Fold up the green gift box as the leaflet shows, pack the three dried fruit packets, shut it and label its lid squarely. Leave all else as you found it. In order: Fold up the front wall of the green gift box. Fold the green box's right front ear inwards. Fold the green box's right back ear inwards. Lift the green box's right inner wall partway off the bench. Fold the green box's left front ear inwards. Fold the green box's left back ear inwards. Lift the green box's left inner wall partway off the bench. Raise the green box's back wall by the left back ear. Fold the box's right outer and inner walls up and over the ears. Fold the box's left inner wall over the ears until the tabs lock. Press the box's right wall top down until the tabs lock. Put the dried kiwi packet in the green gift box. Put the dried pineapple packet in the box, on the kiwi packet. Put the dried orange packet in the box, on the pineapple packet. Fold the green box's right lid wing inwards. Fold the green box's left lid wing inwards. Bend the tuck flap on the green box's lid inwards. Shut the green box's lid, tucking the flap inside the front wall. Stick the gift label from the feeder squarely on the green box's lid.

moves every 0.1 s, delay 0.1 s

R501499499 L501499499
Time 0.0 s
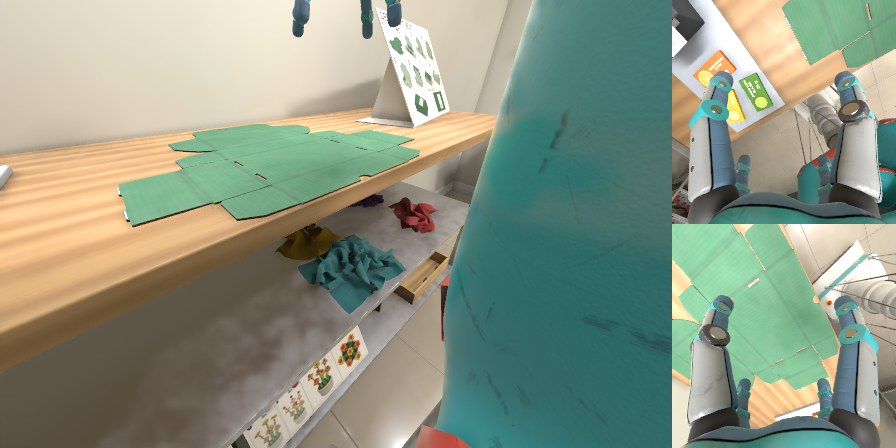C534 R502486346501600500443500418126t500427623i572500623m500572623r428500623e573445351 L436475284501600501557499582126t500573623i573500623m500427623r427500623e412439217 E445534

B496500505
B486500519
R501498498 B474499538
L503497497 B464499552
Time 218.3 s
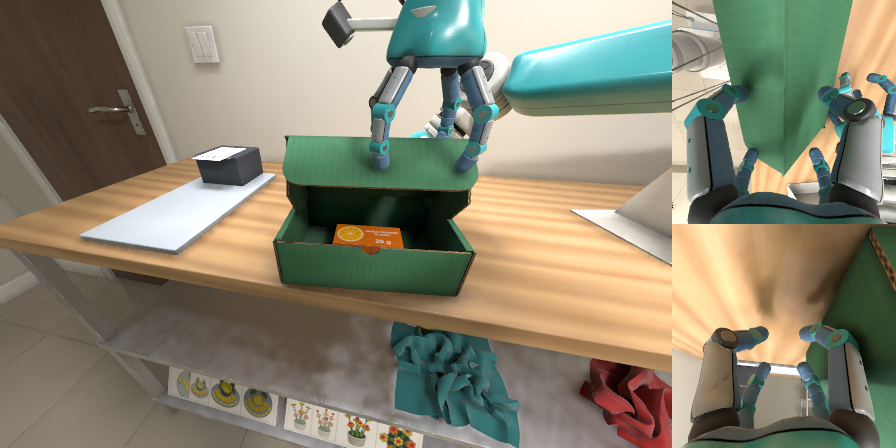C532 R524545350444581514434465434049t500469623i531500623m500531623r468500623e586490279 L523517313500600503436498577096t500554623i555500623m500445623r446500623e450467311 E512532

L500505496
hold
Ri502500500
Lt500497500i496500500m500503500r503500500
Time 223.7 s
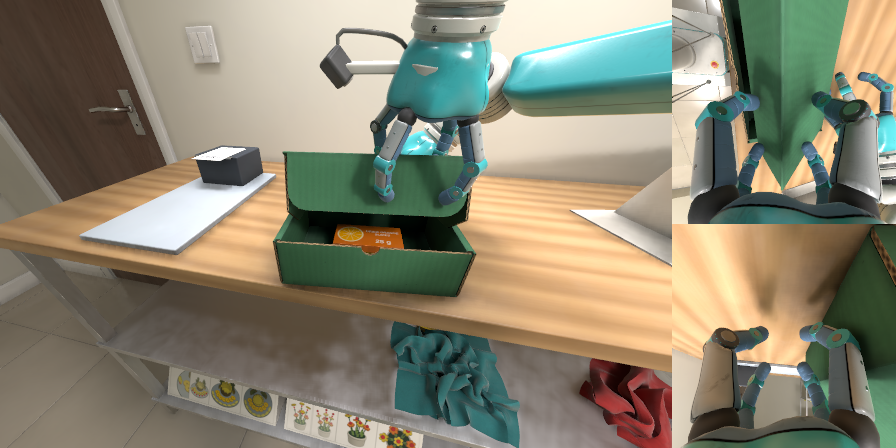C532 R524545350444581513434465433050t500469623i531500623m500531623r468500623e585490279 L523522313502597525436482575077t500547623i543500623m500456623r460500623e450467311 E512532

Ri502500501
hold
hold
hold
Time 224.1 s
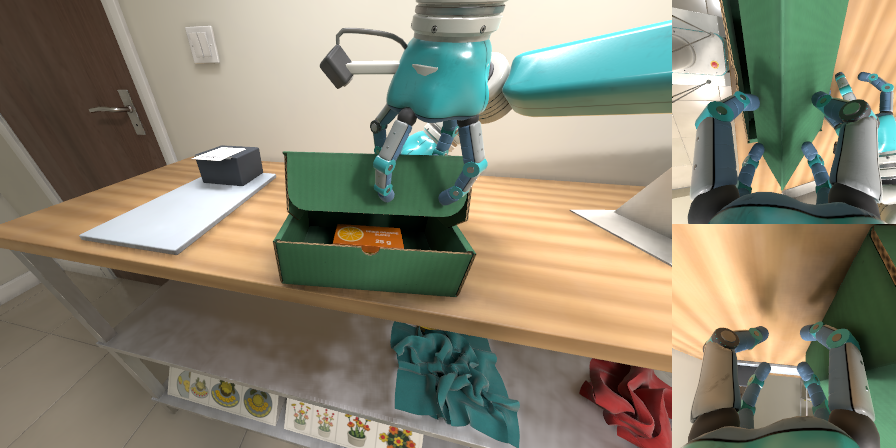C532 R524545350444581513434465433050t500469623i533500624m500531623r468500623e585490279 L523522313502597525436482575077t500547623i543500623m500456623r461500623e450467311 E512532

hold
Ri500500499
Ri499500499
hold
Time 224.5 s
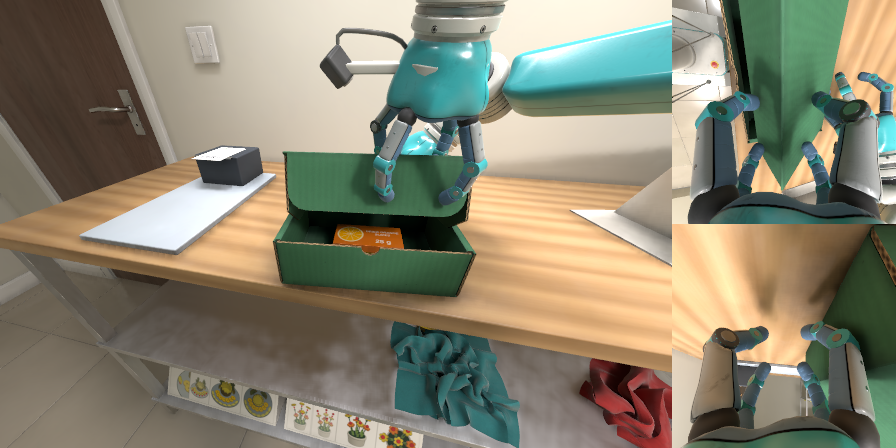C532 R524545350444581513434465433050t500469623i532500623m500531623r468500623e585490279 L523522313502597525436482575077t500547623i543500623m500456623r460500623e450467311 E512532

hold
hold
hold
hold
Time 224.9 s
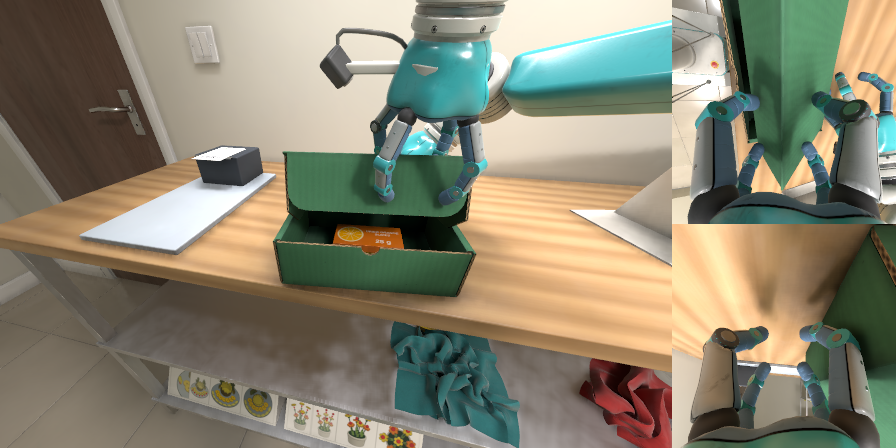C532 R524545350444581513434465433050t500469623i531500623m500531623r468500623e585490279 L523522313502597525436482575077t500547623i543500623m500456623r460500623e450467311 E512532

hold
hold
hold
hold
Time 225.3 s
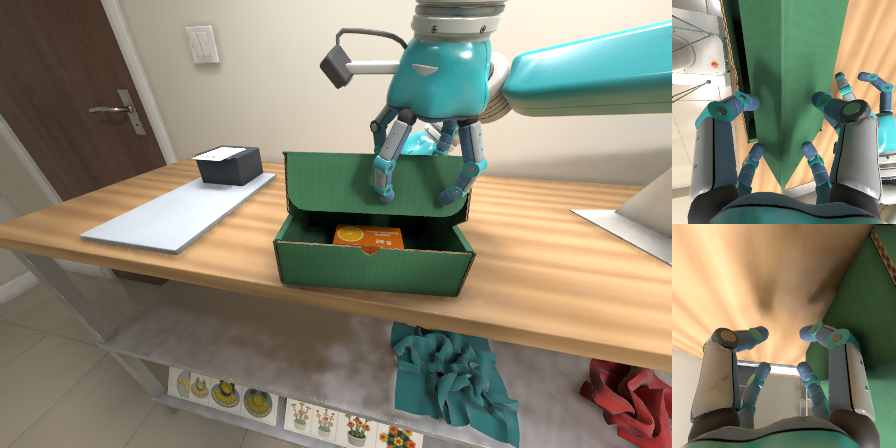C532 R524545350444581513434465433050t500469623i531500623m500531623r468500623e585490279 L523522313502597525436482575077t500547623i543500623m500456623r460500623e450467311 E512532

hold
hold
hold
hold
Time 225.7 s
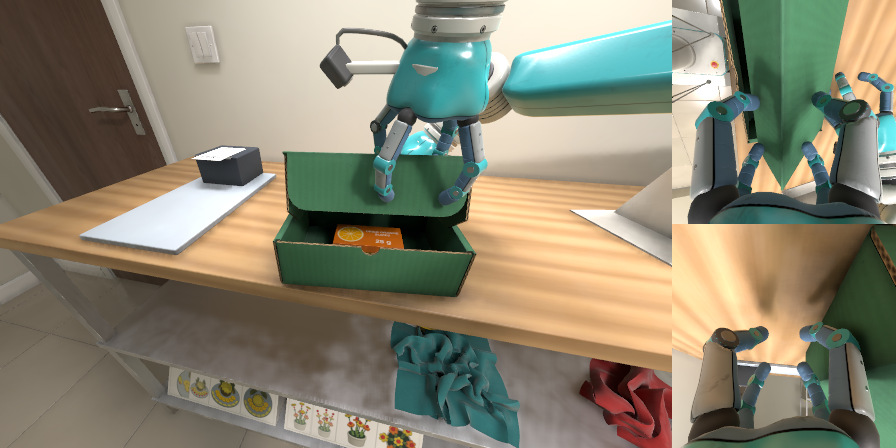C532 R524545350444581513434465433050t500469623i531500623m500531623r468500623e585490279 L523522313502597525436482575077t500547623i543500623m500456623r460500623e450467311 E512532

Ri501500500
Ri501500501
hold
hold
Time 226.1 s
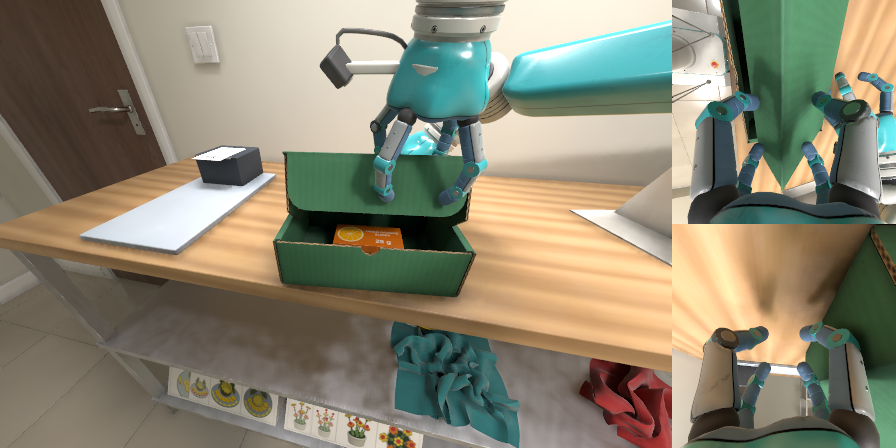C532 R524545350444581513434465433050t500469623i532500623m500531623r468500623e585490279 L523522313502597525436482575077t500547623i543500623m500456623r460500623e450467311 E512532

hold
hold
hold
hold
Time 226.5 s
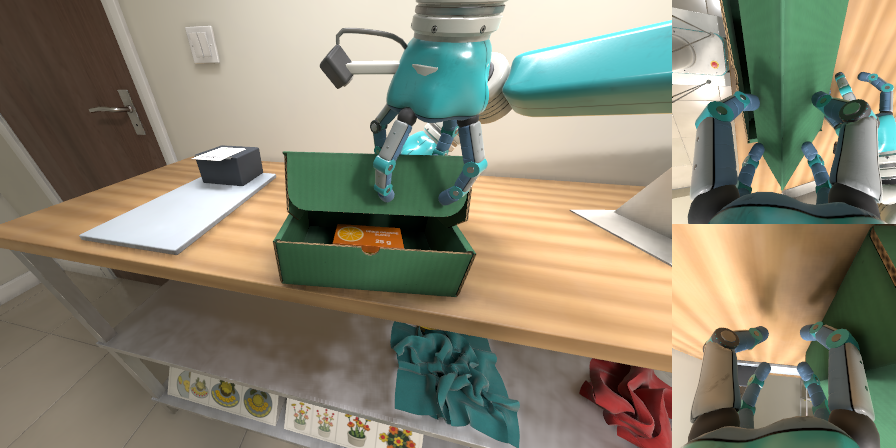C532 R524545350444581513434465433050t500469623i532500624m500531623r468500623e585490279 L523522313502597525436482575077t500547623i543500623m500456623r460500623e450467311 E512532

Ri500500499
hold
hold
hold
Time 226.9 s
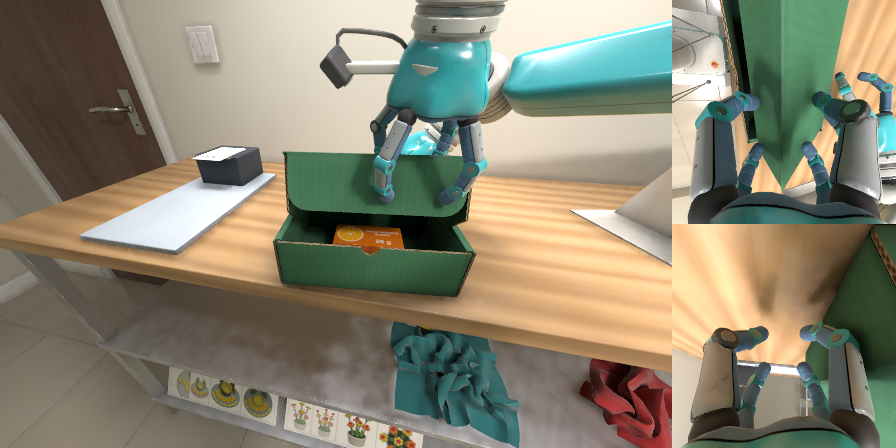C532 R524545350443581513434465433050t500469623i531500623m500531623r468500623e585490279 L523522313502597525436482575077t500547623i542500623m500456623r460500623e450467311 E512532

hold
hold
hold
hold
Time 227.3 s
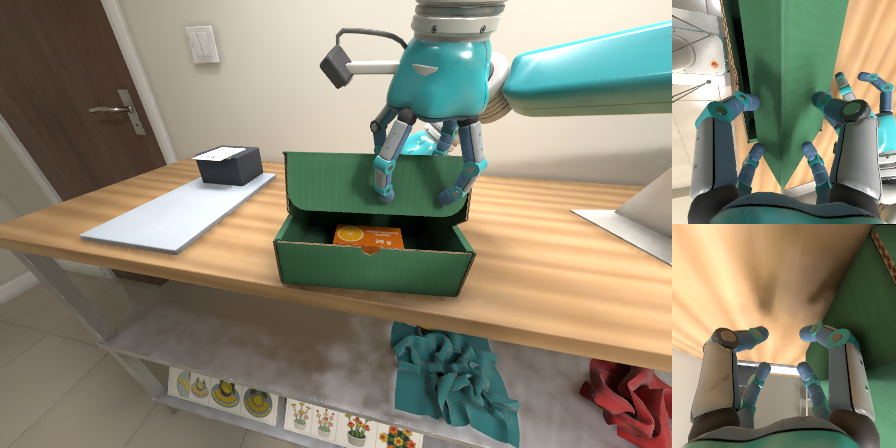C532 R524545350444581513434465433050t500469623i531500623m500531623r468500623e585490279 L523522313502597525436482575077t500547623i542500623m500456623r460500623e450467311 E512532

hold
hold
hold
hold
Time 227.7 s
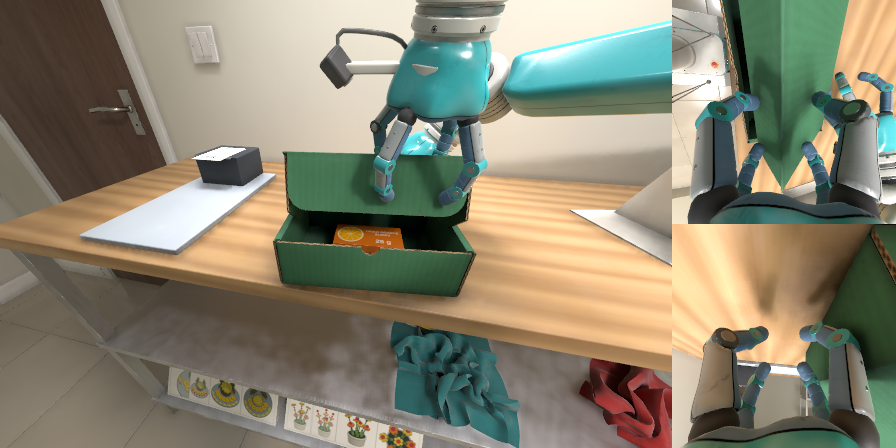C532 R524545350444581513434465433050t500469623i531500623m500531623r468500623e585490279 L523522313502597525436482575077t500547623i542500623m500456623r460500623e450467311 E512532

Ri502500500
hold
hold
R500498499
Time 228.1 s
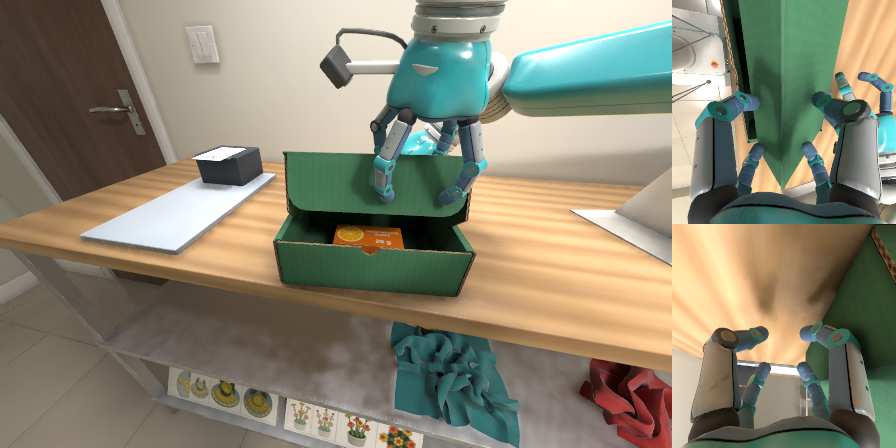C532 R524545350443581513434465433050t500469623i532500623m500531623r468500623e585490279 L523522313502597525436482575077t500547623i542500623m500456623r460500623e450467311 E512532

hold
hold
hold
Ri501500501
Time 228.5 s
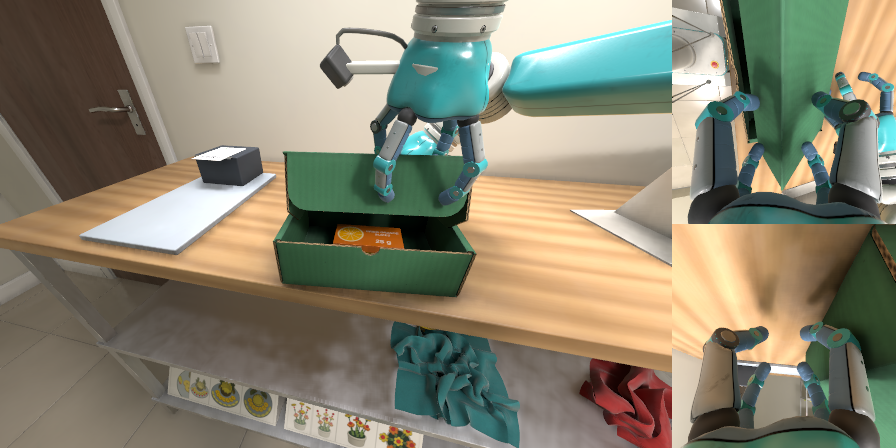C532 R524545350443581513434465433050t500469623i532500623m500531623r468500623e585490279 L523522313502597525436482575077t500547623i542500623m500456623r460500623e450467311 E512532

hold
hold
hold
hold
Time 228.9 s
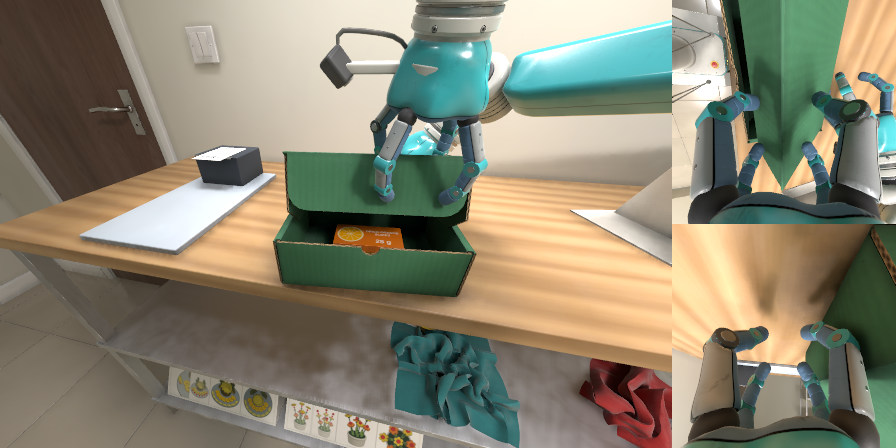C532 R524545350443581513434465433050t500469623i533500624m500531623r468500623e586490279 L523522313502597525436482575077t500547623i542500623m500456623r460500623e450467311 E512532

hold
hold
Ri499500499
hold
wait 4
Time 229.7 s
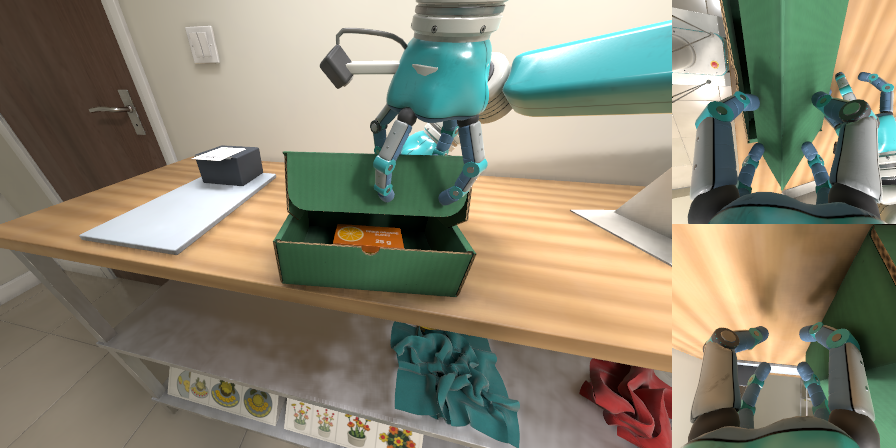C532 R524545350443581513434465433050t500469623i531500623m500531623r468500623e586490279 L523522313502597525436482575077t500547623i542500623m500456623r460500623e450467311 E512532

Ri501500500
hold
hold
hold
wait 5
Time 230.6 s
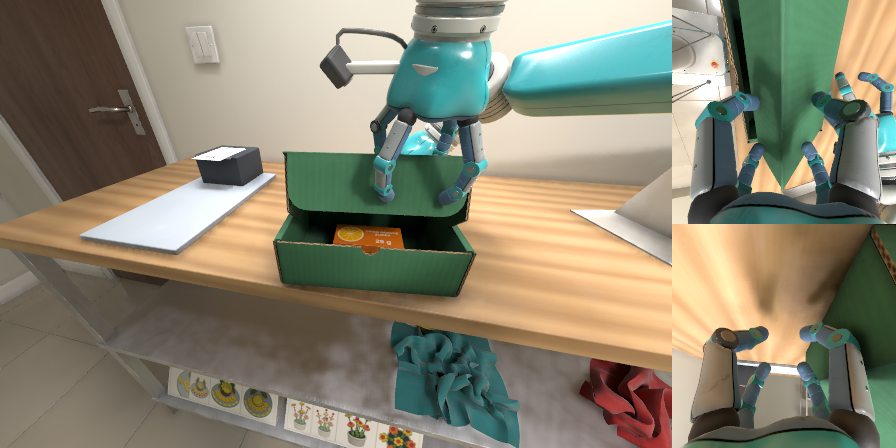C532 R524545350443581513434465433050t500469623i531500623m500531623r468500623e586490279 L523522313502597525436482575077t500547623i542500623m500456623r460500623e450467311 E512532

Ri502500500
hold
L500499500501500500500
Ri501500501 L499500500503500500500
L499501501505500500500
L499501501506500499500
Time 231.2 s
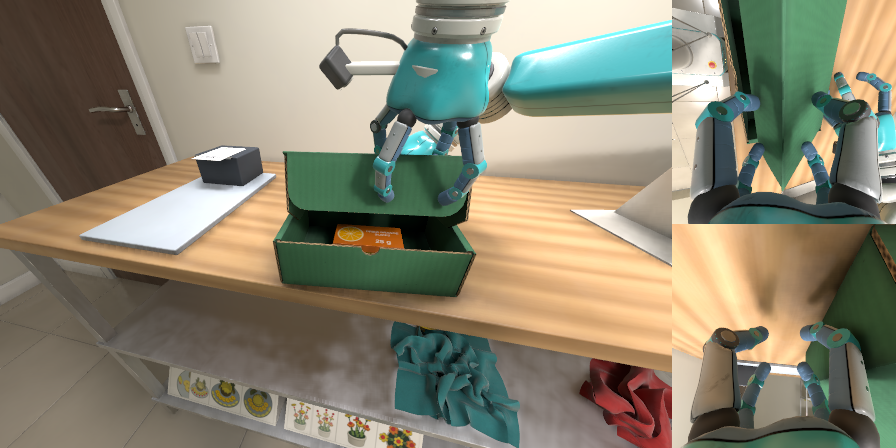C532 R524545350443581513434465433050t500469623i532500624m500531623r468500623e585490279 L523522313502596528436480574076t500547623i542500623m500457623r461500622e450466311 E512532

L499502500507500499500
L499503498507500499500
L500506496507500500500i498500500
L500509494509500500500
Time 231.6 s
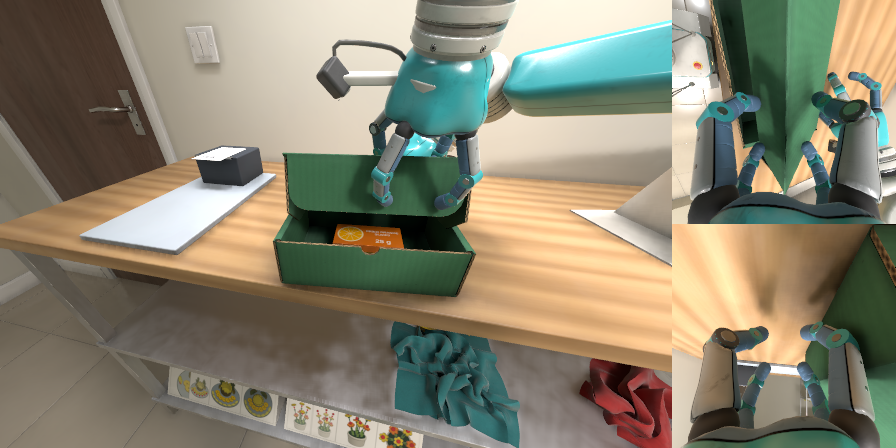C532 R524545350443581513434465433050t500469623i532500624m500531623r468500623e586490279 L523524312504593538436473572076t500547623i541500623m500458623r461500622e451466310 E512532

Ri500500499 L499510494511500499500
L499511494512501499500
L499512494512501499500
L500511494511500499500
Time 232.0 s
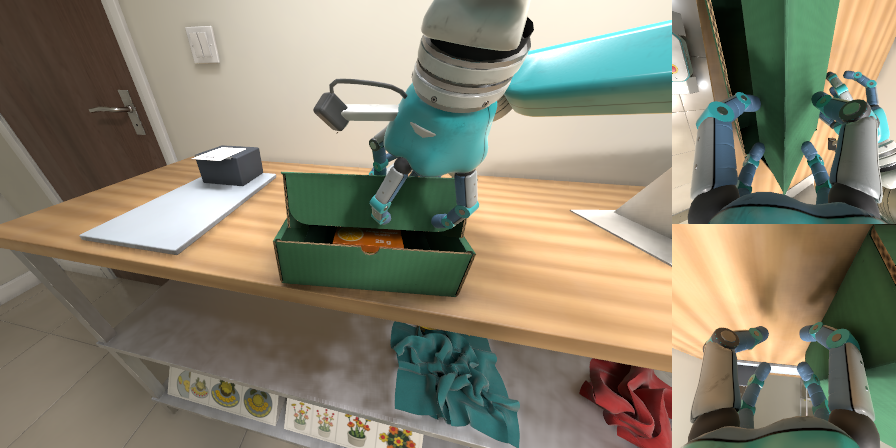C532 R524545350443581513434465433050t500469623i531500623m500531623r468500623e585490279 L523528310505585553436463567075t500547623i541500623m500458623r461500622e454468310 E512532

L500508496508500499500
L500504498504500500500
hold
hold
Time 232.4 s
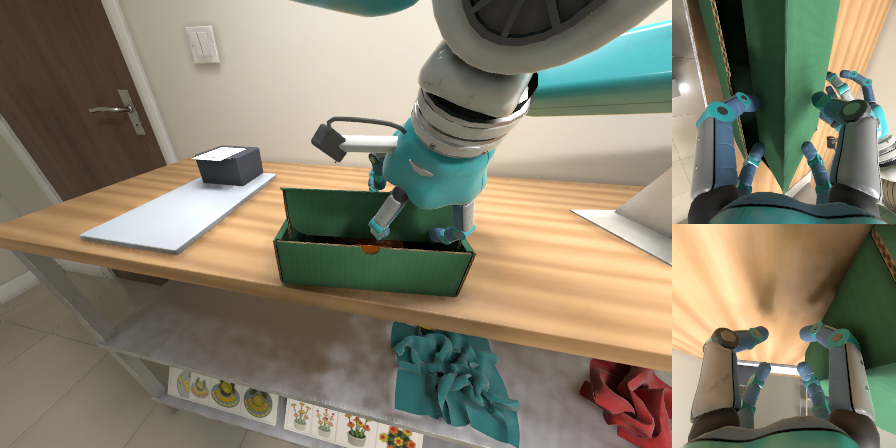C532 R524545350443581513434465433050t500469623i531500623m500531623r468500623e585490279 L523530309506581559435458563075t500547623i541500623m500458623r461500622e456469309 E512532

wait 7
Ri502500501
hold
hold
hold
hold
hold
Ri500500499
hold
hold
hold
Ri501500500
hold
hold
hold
hold
hold
Ri501500501
hold
hold
Ri501500500
hold
L500500498496500501500i499500500m500501500r500500501
L500500497491500501500t500499500i501500500m500499500r497500501
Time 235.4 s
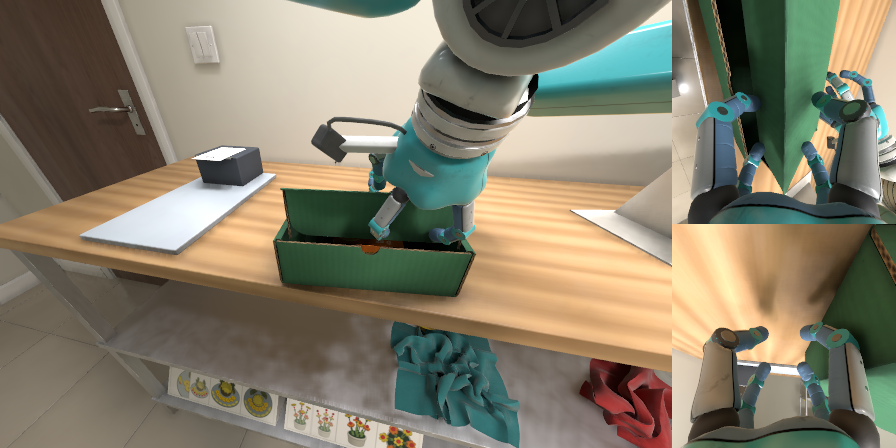C532 R524545350443581513434465433050t500469623i532500624m500531623r468500623e585490279 L523531309505582557435459564076t500547623i541500623m500457623r461500623e456469309 E512532

L500500496487500501500t500498500i503500500m500498500r495500501
L500501495485500501500i503500500r496500500
L500502495483500502500i503500500m500499500r497500500
Ri500500499 L500502495482501502500
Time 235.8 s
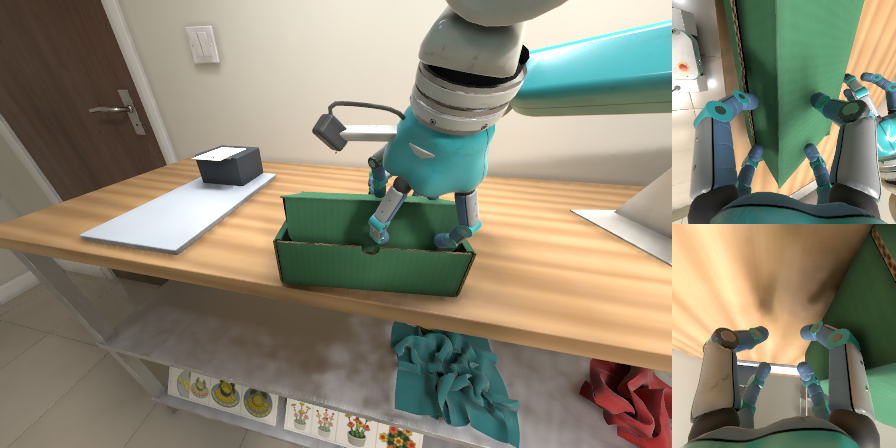C532 R524545350443581513434465433050t500469623i533500624m500531623r468500623e586490279 L522531307504592538436473571077t500545623i545500623m500454623r454500623e452471310 E512532

L499503496481500502500i501500500m500501500
Ri499500500 L499505497481500502500i499500500r501500500
L500507497484500502500i499500500r502500500
L500507497487500501500r503500500
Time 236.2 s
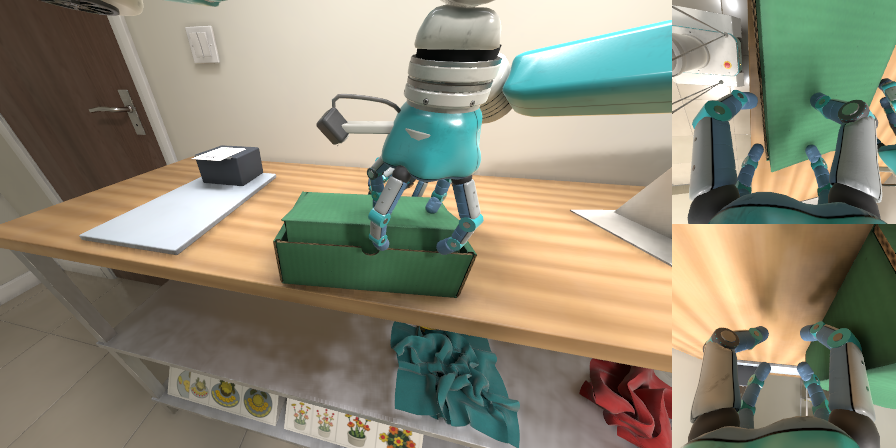C532 R524545350444581513434465433050t500469623i532500623m500531623r468500623e586490279 L522534306501599513436491576076t500545623i545500623m500455623r453500623e450475310 E512532

L500507497490500501500
L499506499492500501500r504500500
L499505499
L500503499r504500500
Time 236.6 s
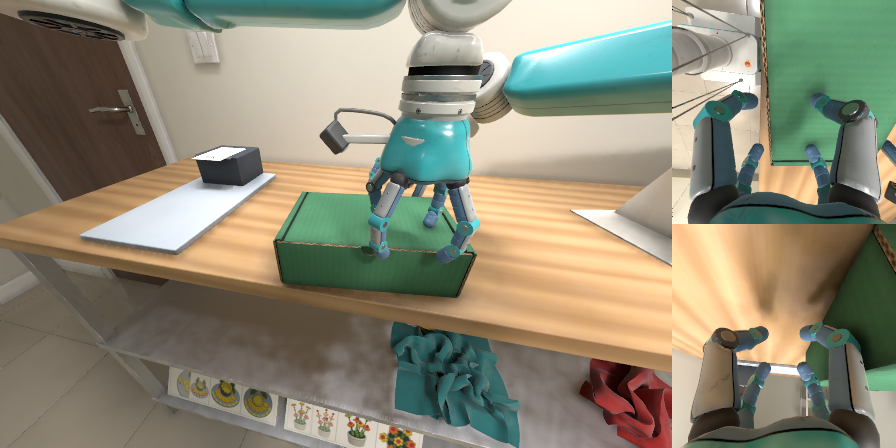C532 R524545350444581513434465434050t500469623i532500623m500531623r468500623e586490279 L522537305500600501436500577076t500545623i545500623m500455623r454500623e450479310 E512532

Lr504500500
hold
hold
Lr504500501
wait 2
R503488500t500497500i503500500m500503500r497500500 L497484500500501500500t500493500i493500500m500507500r508500500
R506478501 L493468502501502500500t500488500i488500500m500512500r512500500
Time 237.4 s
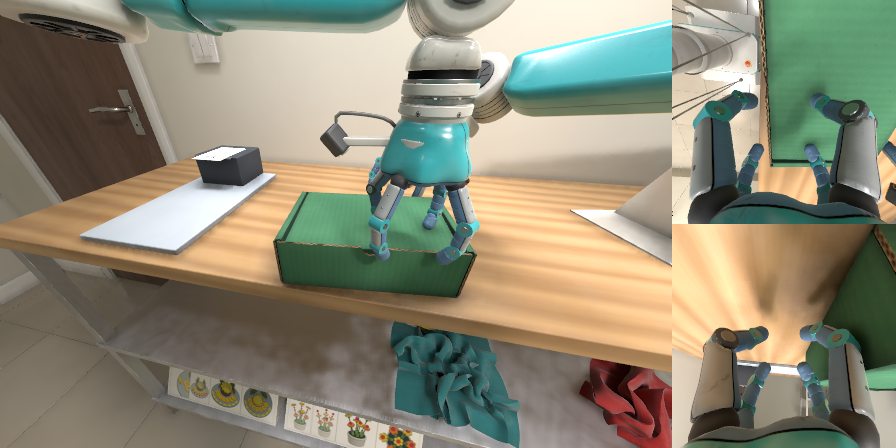C532 R524545350444581513434465434050t500469623i532500623m500532623r468500623e586490279 L522536305500600501436500577076t500545623i544500623m500455623r456500623e449478310 E512532

R508473502 L482470509506506500500t500488500i488500500m500512500r512500500
R507473501 L470482515511510499500t500487500i488500500m500512500r512500500e469483506
R507474501 L459489521515513499500t500496500i497500500m500504500r503500500e455483506
R506476501e506488500 L453491523517514499500t500494498i492500498m500508498r508500498
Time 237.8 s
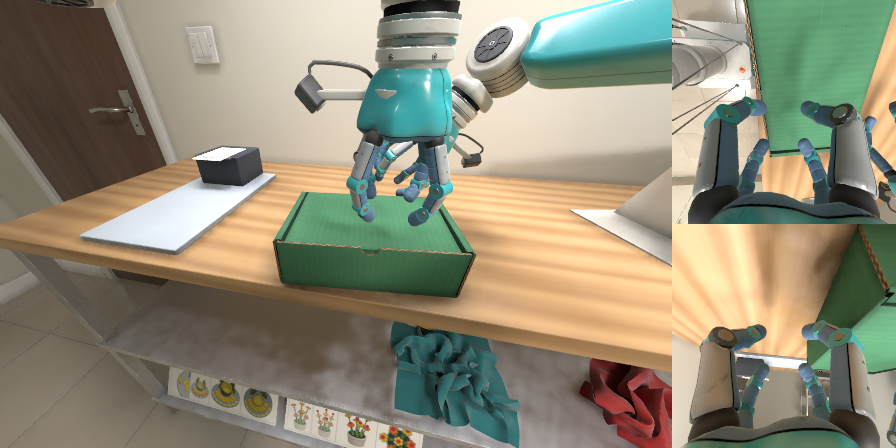C532 R527534351443581514434465434055t500466623i534500623m500534623r466500623e590484279 L512526311503599513445491583047t500529624i531500623m500469624r470500623e436470313 E512532

R505484500 L452492524518515500500t500496500i497500500m500504500r504500500
R503490498500500497500 L452491525519515501500i496500500m500505500r504500500
R512489487499501483500 L451494524519514502500t500499500i498500500m500502500r502500500
R524478477500502468500 L452493525519513503500t500494498i490500497m500510497r510500497
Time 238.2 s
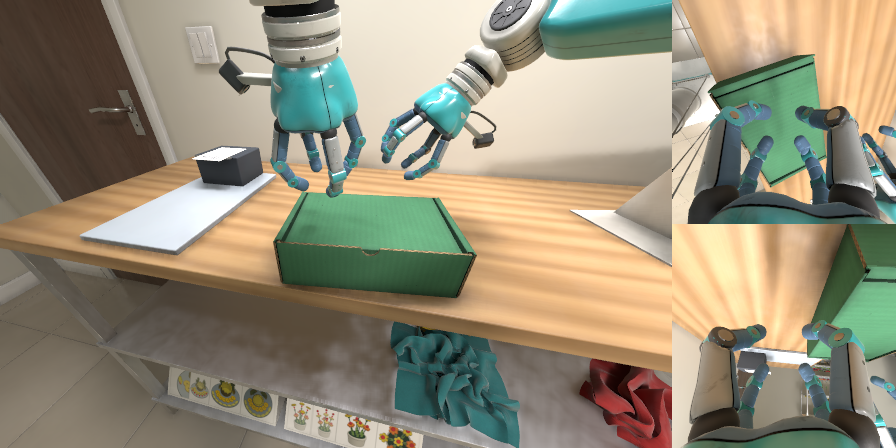C532 R530528351448584513432468434055t500466623i535500623m500534623r465500623e592478279 L492523323508592539465467587037t500525623i527500623m500474623r474500623e412464311 E512532

R530474471500503461500 L452493524519513504500t500499500i498500500m500501500r501500500
R529475473500504462500e495452500 L451492524519513505500t500501501
R518484484500503476500 L451493525519512506500
R507494494 L452494525520512507500i502500501
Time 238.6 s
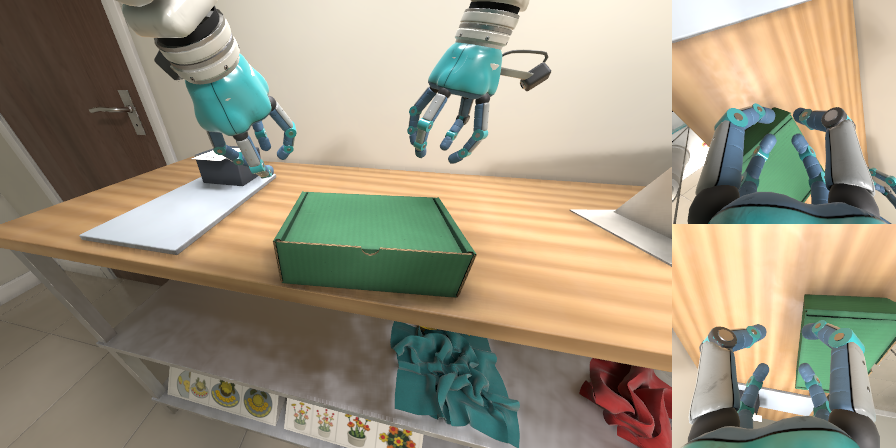C532 R543518341498599515422508437055t500466623i535500623m500534623r465500623e593459279 L470520335513578561484441579034t500524623i523500622m500477623r477500623e390461301 E512532

L453495525521513509500
L453498523522513511500
L453502520524514515500
L454506519527515521500
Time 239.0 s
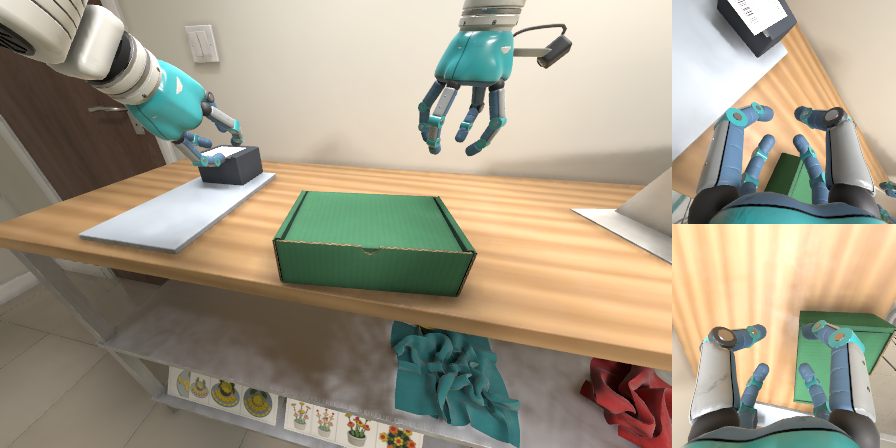C532 R544518340501599515422510438055t500466623i535500623m500534623r465500623e593459279 L450518346517557580509418556035t500525623i525500623m500476623r476500623e373462287 E512532

L455510518529515526500
L457514517529515529500
L461515517528512529500
L468515517525508526500
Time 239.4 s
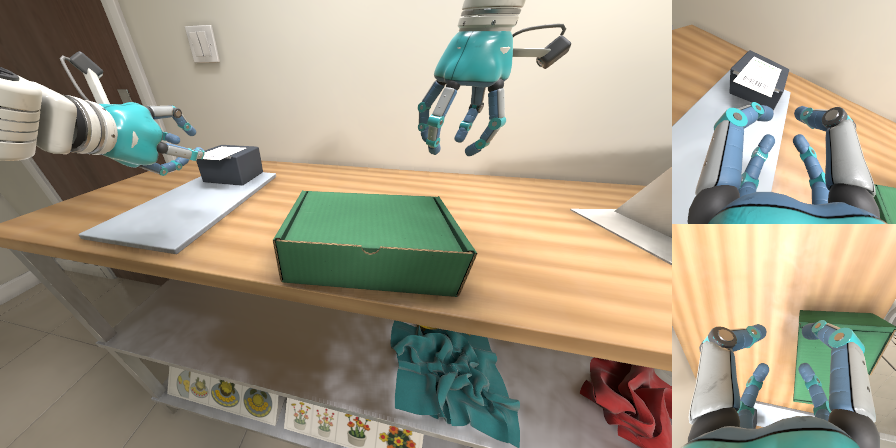C532 R544518340501599514422510438055t500466623i535500623m500534623r465500623e593459279 L430523355520527594551415513035t500525623i525500623m500476623r476500623e366468279 E512532

L481516520518505518500e506517509
L491516524511502511500e511519514
L500516526e514518517
L503516525501500501500
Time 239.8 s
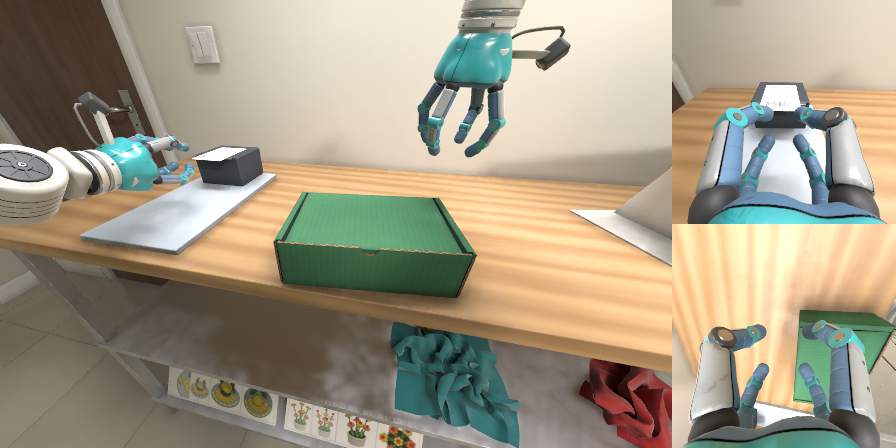C532 R544518340501599515422510438055t500466623i535500623m500534623r465500623e592460279 L423531365521509597570429491035t500525623i525500623m500476623r476500623e370477284 E512532

L504508516
hold
R499498498500500499500
hold
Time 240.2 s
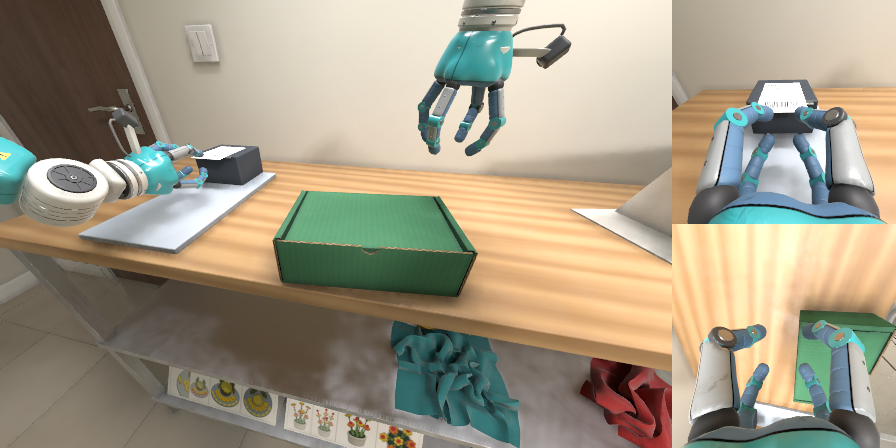C532 R544518340501599514422510438055t500466623i535500623m500534623r465500623e592459279 L424534371522509597570429491035t500525623i525500623m500476623r476500623e372478286 E512532

L500499501t500495500i496500500m500504500r503500500
L502499511t500494500i495500500m500505500r504500500
L504498521t500494500i495500500r504500500
L504497526t500494500i495500500m500505500r504500500
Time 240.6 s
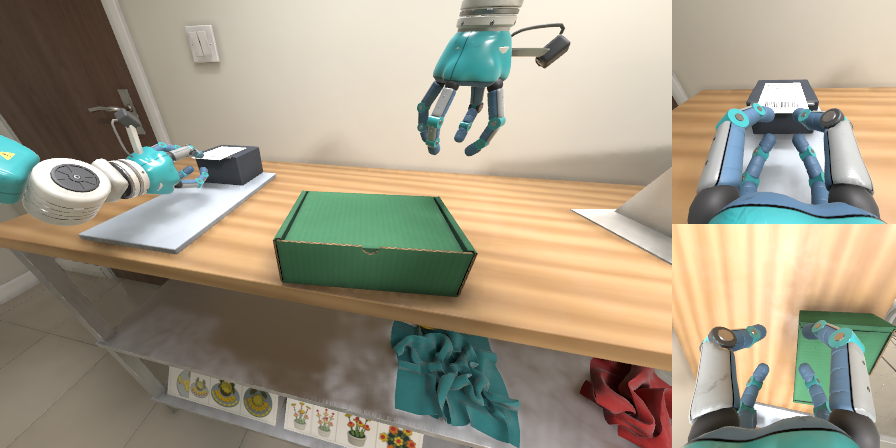C532 R544518340502599514422510438055t500466623i535500623m500534623r465500623e592459279 L425534373521509597570429491029t500521624i522500623m500478623r478500623e373479287 E512532

L504497525t500494500i495500500m500505500r504500500
L503497515t500494500i495500500m500505500r505500500
Lt500494500i495500500m500505500r505500500
R500498499 Lt500494500i495500500m500505500r505500500
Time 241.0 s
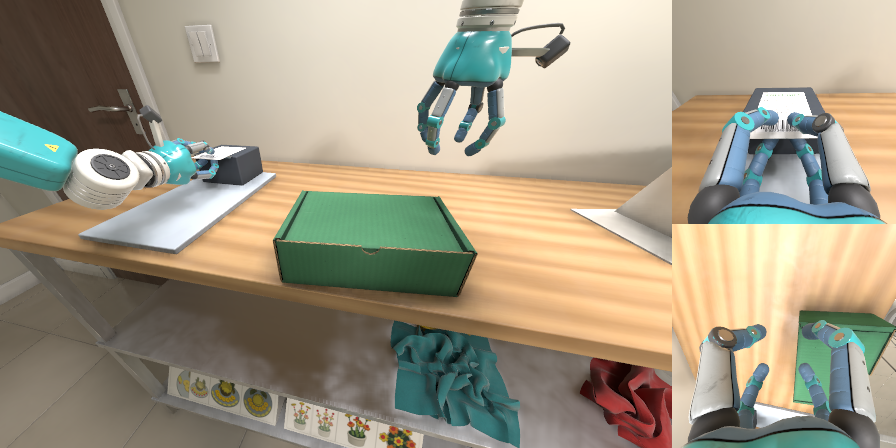C532 R544518340502599514422510438055t500466623i535500623m500534623r465500623e592459279 L427534383522509597570429491015t500513624i516500623m500484623r483500623e377481291 E512532

Lt500494500i494500500m500505500r505500500
Lt500494500i494500500m500505500r505500500
Lt500495500i494500500m500506500r505500500
Lt500498499i494500499m500504500r505500500
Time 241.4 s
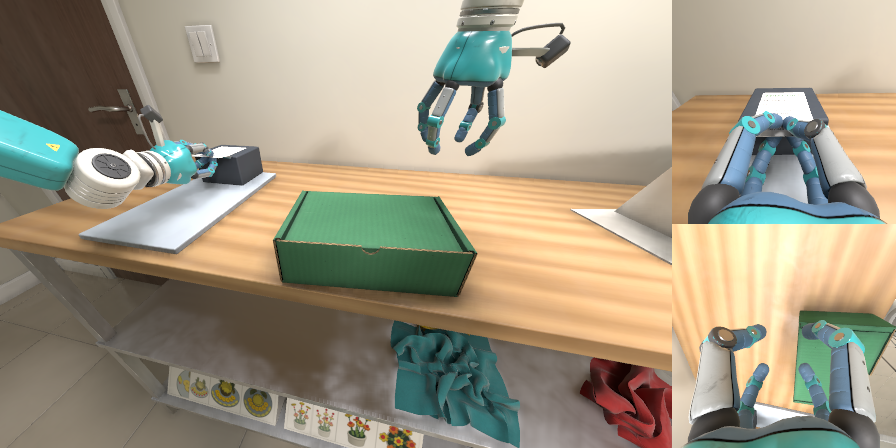C532 R544518340502599514422510438055t500466623i535500623m500534623r465500623e592459279 L427534382521509597570429491004t500506624i510500624m500489624r488500623e377481291 E512532

Li493500499m500500499r506500500
Lt500493496i493500496m500507496r505500497
Lt500487493i486500491m500514492r511500492
Lt500483490i480500486m500521487r518500487
